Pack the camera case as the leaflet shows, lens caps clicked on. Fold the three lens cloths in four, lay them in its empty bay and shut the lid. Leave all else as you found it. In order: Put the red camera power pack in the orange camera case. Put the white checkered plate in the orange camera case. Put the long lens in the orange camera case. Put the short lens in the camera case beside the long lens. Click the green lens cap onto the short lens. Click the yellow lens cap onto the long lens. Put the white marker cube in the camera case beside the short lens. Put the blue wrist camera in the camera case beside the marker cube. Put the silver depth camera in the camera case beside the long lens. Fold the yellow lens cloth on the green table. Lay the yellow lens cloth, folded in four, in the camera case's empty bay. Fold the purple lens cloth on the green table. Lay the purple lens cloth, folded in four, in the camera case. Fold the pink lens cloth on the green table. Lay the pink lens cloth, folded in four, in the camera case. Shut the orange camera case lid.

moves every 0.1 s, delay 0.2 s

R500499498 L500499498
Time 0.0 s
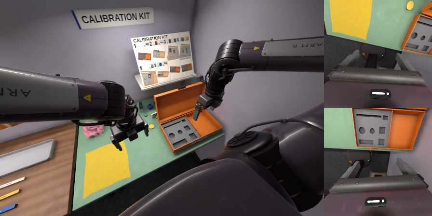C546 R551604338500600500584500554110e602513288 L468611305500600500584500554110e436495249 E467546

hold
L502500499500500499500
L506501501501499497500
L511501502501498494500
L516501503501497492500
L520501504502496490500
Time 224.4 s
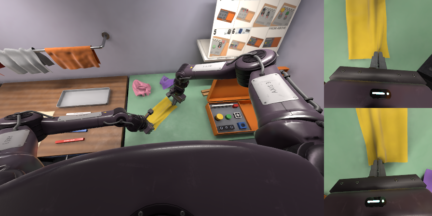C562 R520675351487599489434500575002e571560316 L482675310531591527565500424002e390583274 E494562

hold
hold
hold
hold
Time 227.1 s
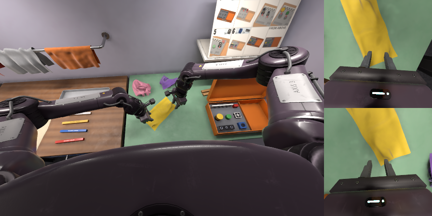C562 R520665342485599495466500594036e584556312 L480665322532594513534501406037e394574283 E494562

R497501484500517499500 L498501519499517504500
R493501488500517499500 L501501515500517503500
R490503491500517500500 L504503509500517502500e520494515
R488504493500517500500 L505504506501517502500e521494515
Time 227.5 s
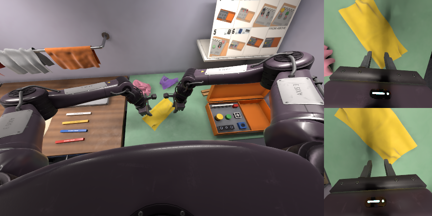C562 R519666335485599499492499600036e588558310 L479666331530595503509500400037e401572291 E494562

R488504493499517499500 L506504508501518502500
R488504493499518499500 L506504507501518502500
R488504494500518500500 L506504507501517502500
R489505493500517500500 L506504507501517502500
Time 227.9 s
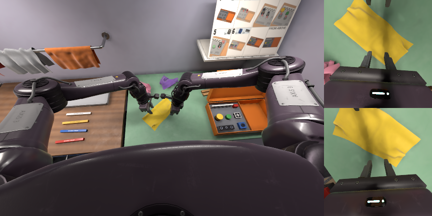C562 R514668332486599502518500598036e585562310 L481667335526596496482501402037e409569297 E494562

R489504493500517499500 L506504507501518502500
R488504493500518499500 L506504507501518502500
R488504493500518499500e487508503 L506504507501517503500
R489504494500518499500e486507503 L505504507501517503500
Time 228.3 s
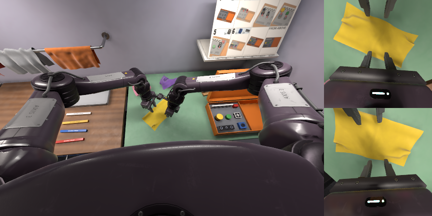C562 R509670329488599506544500590036e582566311 L484670338522597490456501410037e419568301 E494562

R490504494500516499500 L505503507501517502500
R493502495500510500500 L503502504501510501500
hold
hold
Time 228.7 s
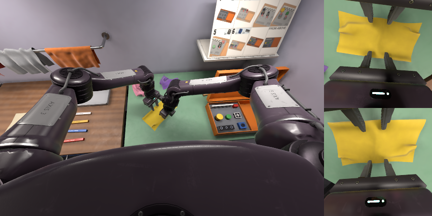C562 R504672327491599508566500575036e577570311 L487672342515598486434500425037e431566304 E494562

hold
hold
L500499499
R500501500 L500501499
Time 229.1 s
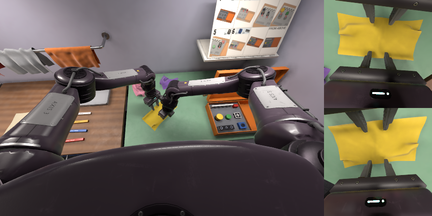C562 R504672327491599509568500573036e576571311 L487672342514598486432500426037e432566304 E494562

R499504500 L500504499501501501500
R499507500 L500507498
R499507501 L500507498502500501500
R499505500 L500505498502500501500
R499502499 L499502498
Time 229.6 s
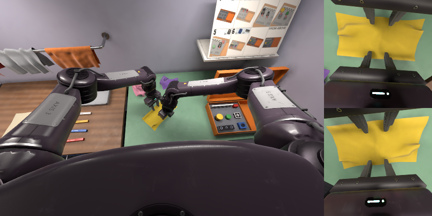C562 R503674327491599509568500573036e576572311 L487674342514598487432500427037e434567304 E494562

L499500499500500500497
hold
hold
L500499498500500500509
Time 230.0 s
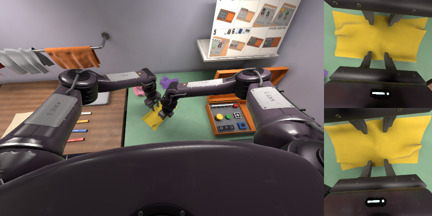C562 R503676327491599509568500573036e575573311 L487676342513599488432500427037e434568304 E494562

hold
L500499499
hold
hold
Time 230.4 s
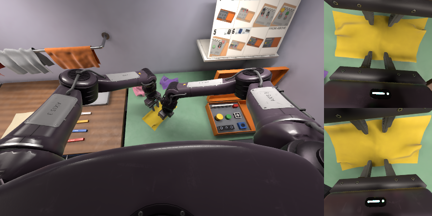C562 R503676327491599509568500573036e575573311 L487676342513598488432500427034e434568304 E494562

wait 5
R499499499
hold
hold
hold
R500500499
R500501499 L499501498
L499502498
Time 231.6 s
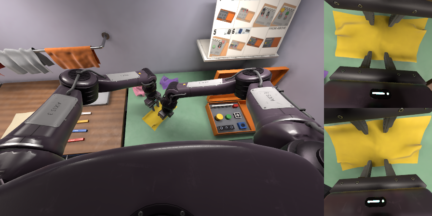C562 R503676327491599509568500573036e575573311 L487676342513598488432500427036e434568304 E494562

R499501499 L500502499
R499502499 L500502499
R500502498 L500502498
R500502498 L500502499
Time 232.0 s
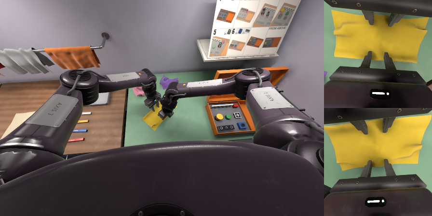C562 R503676327491599509568500573036e575573311 L487676342513599488432500427036e434569304 E494562

R500502499 L500502499
R500503499500500500490 L500502498500500500490
R500503499500500500490 L500502499500500500490
R500502499500500500490 L499502499500500500490
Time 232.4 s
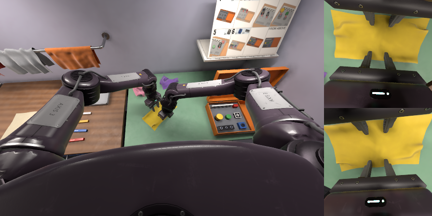C562 R503677328491599509568500573036e575574311 L487677342513599488432500427036e435569304 E494562

hold
R501502499500500500503 L499502498500500500503
hold
R500502499500500500494 L499501499500500500494
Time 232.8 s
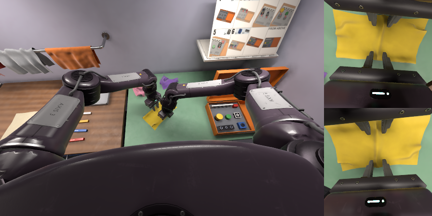C562 R503677328491599509568500573026e574574311 L487677343512599488432500427026e435569304 E494562

hold
hold
L499502498
hold
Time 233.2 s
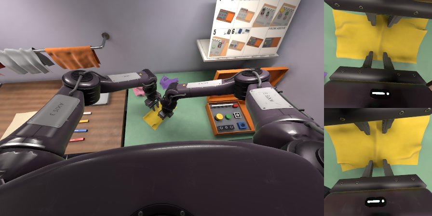C562 R503677328491599509568500573029e575574311 L487677343512599488431500427029e435569304 E494562

hold
R501502498500500500492 L499501499500500500492
hold
L499502499
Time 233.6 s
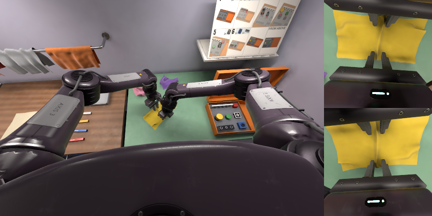C562 R503677328490599509568500573013e575574311 L487677342512599488431500427013e435569304 E494562

hold
R501502499500500500495 L499502499500500500495
hold
L500501499
hold
